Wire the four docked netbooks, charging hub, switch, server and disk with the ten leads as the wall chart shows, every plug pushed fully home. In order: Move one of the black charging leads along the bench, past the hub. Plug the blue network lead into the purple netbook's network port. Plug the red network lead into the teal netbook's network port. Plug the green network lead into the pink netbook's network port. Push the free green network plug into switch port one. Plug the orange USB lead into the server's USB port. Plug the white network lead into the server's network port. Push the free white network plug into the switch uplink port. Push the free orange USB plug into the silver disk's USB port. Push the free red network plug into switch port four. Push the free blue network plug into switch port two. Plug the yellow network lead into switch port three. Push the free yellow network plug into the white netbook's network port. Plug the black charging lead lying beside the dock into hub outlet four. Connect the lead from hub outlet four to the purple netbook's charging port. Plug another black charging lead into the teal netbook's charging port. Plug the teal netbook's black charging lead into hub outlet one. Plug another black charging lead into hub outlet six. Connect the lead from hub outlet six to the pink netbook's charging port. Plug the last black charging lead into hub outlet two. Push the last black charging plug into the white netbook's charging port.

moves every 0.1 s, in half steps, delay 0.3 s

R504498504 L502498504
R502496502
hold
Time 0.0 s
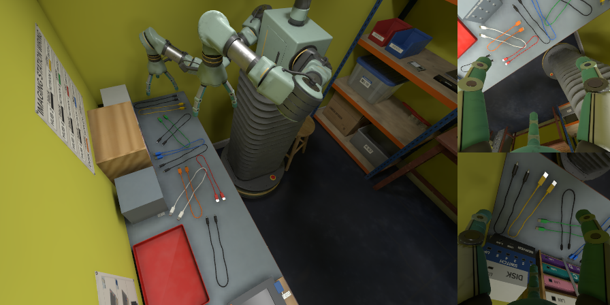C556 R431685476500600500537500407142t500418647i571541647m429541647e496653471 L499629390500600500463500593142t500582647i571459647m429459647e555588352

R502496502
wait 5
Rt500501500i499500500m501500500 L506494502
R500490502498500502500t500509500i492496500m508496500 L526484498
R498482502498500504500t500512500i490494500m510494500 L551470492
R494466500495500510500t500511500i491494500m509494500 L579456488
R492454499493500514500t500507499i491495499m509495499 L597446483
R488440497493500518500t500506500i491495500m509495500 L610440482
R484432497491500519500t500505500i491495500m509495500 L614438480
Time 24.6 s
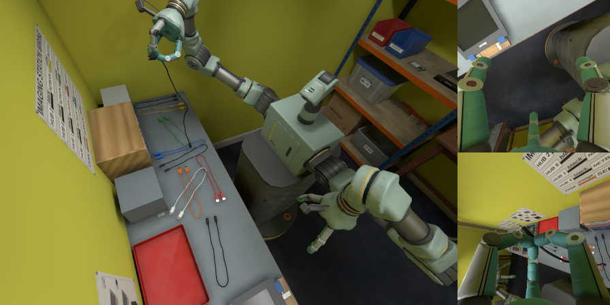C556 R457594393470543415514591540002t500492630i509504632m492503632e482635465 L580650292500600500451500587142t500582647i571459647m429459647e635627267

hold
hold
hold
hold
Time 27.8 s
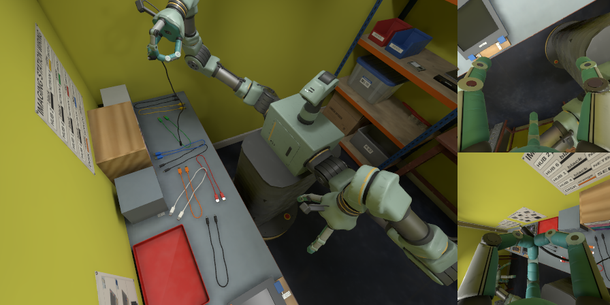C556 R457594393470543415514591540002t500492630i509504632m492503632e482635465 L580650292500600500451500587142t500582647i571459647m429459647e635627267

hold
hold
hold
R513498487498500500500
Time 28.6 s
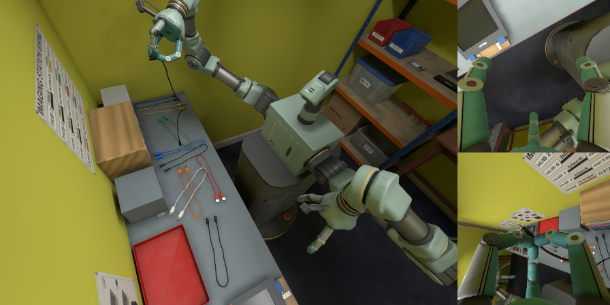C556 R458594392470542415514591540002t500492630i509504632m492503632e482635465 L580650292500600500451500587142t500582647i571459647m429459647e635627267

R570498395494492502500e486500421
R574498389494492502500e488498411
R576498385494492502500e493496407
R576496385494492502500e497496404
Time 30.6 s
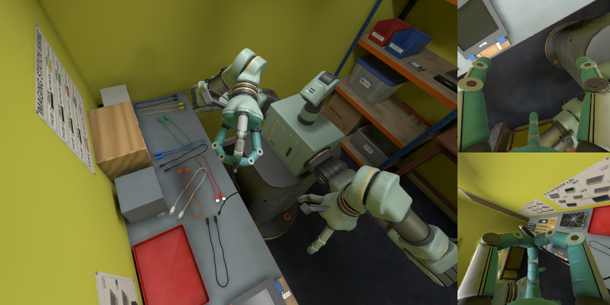C556 R513593304488527404504596526002t500492630i509504632m492503632e493631396 L581650292500600500451500587142t500582647i571459647m429459647e635627267

R565498406494494500500t500504498m510495493e564474452
R556496418494496500500e559470462
R547496431494496500500i490496493e555476466
R538496447
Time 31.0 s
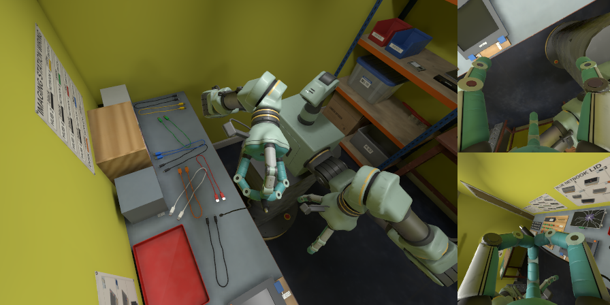C556 R527593283493523403502597523001t500493630i509504632m492503633e503628386 L581650292500600500451500587142t500582647i571459647m429459647e635627267

R529496460
R518498477t500502499i493497495m508497495
hold
hold
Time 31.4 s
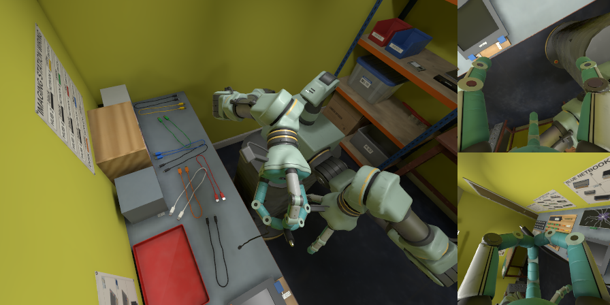C556 R534593271495521402502598521001t500493631i509504633m492503633e512623380 L581650292500600500451500587142t500582647i571459647m429459647e635627267

hold
hold
hold
hold
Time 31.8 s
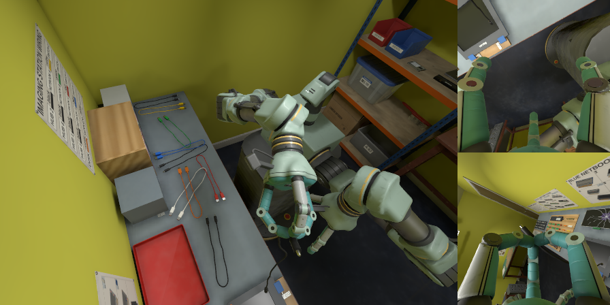C556 R536593269495521402502598520001t500493631i509504633m492503633e515623378 L581650292500600500451500587142t500582647i571459647m429459647e635627267

R500496506
hold
hold
hold
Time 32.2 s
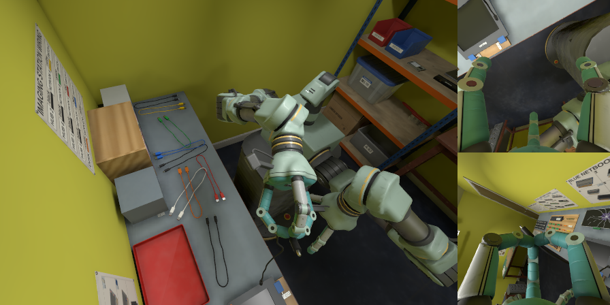C556 R536593269495520402502598520001t500493631i509504633m492503633e515623378 L581650292500600500451500587142t500582647i571459647m429459647e635627267

hold
hold
hold
hold
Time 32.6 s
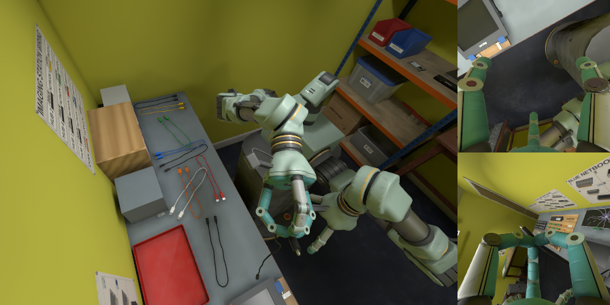C556 R535593269495520402502598520001t500493631i509504633m492503633e515623378 L581650292500600500451500587142t500582647i571459647m429459647e635627267

hold
hold
hold
hold
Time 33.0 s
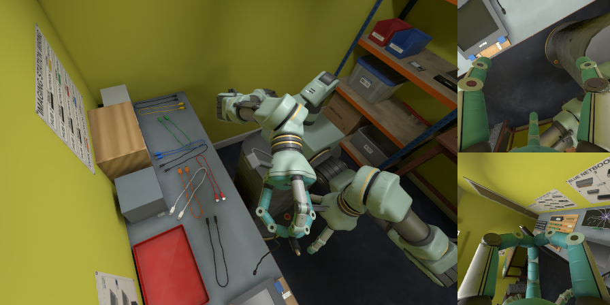C556 R535593269495520402502598520001t500493631i509504633m492503633e515623378 L581650292500600500451500587142t500582647i571459647m429459647e635627267

hold
hold
hold
hold
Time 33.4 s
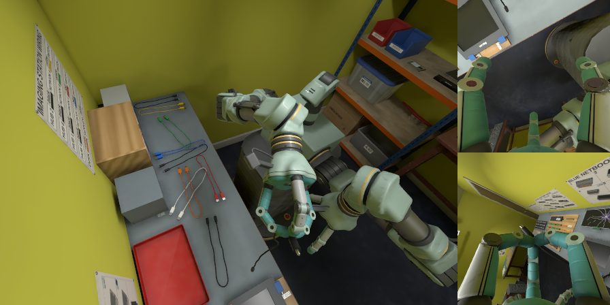C556 R535593269495520402502598520001t500493631i509504633m492503633e515623378 L581650292500600500451500587142t500582647i571459647m429459647e635627267

hold
hold
hold
hold
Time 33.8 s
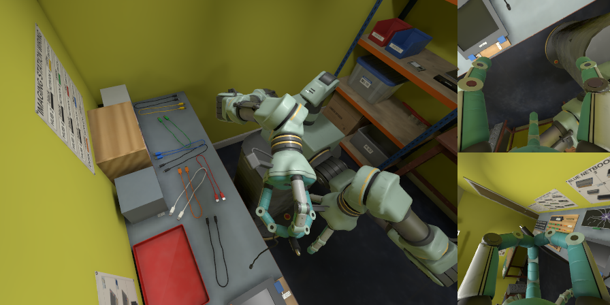C556 R535593269495520402502598520001t500493631i509504633m492503633e515623378 L581650292500600500451500587142t500582647i571459647m429459647e635627267

hold
hold
hold
hold
